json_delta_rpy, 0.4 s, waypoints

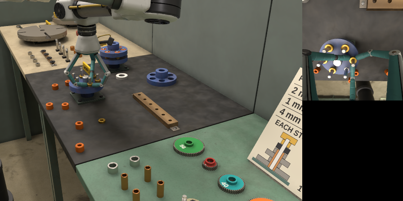R 408 -17 38, -1 1 -100, -72 -69 0, 18, tips 0 -14 166, 14 8 167, -13 8 167. Base. Camera -199 -910 524, 64 63 -44, 70 -71 1

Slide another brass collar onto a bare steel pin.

{"arm": {"position": {"x": 0.0, "y": 0.1, "z": -0.3}, "grip": 0.15, "thumb": {"thumb_x": 0.0, "thumb_y": -4.3, "thumb_z": 0.2}, "index": {"index_x": 3.4, "index_y": 2.1, "index_z": 0.5}, "middle": {"middle_x": -2.8, "middle_y": 1.3, "middle_z": 0.3}}, "base": {"forward": 0.1, "left": 0.0, "turn_left": 0.0}}
